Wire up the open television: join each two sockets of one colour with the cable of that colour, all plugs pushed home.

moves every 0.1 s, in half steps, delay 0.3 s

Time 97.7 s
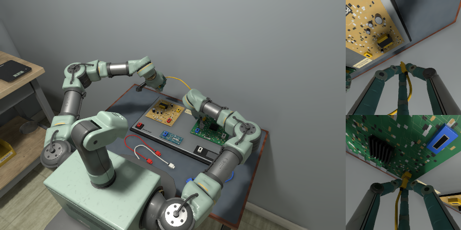C545 R544709461532583546414506550005t500488647i504508646m493508646e567654377 L487685489525583550412499547005t500514648i505494647m493494647e403642450

R499532496491498503500
R499540496
R499548496
R498554493
R498550493
hold
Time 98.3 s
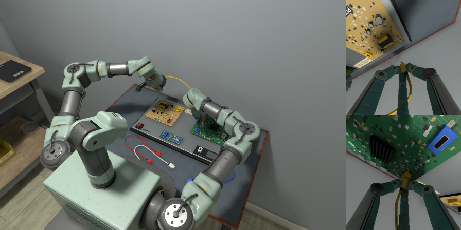C545 R544709461531584545413506549005t500488647i504508645m492507646e566654378 L487685489525583550412499547005t500514648i505494647m493494647e403642450

R500532494t500514495i501490498m507491496
R501520496t500520492i502484496m511486493
R503508497t500526488i503479495m514482490
R504494499t500532483i504478495m516480488
R504492499t500535478i502477495m517478486
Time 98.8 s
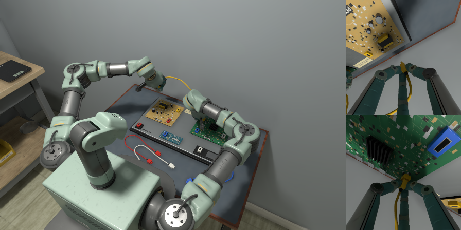C545 R544710461531583545413506549005t500488647i503508645m492507646e566655378 L487685489525583550412499547005t500514648i505494647m493494647e403642450

Rt500538472i500476493m518476482
R503496497500500500500
R503496497
hold
hold
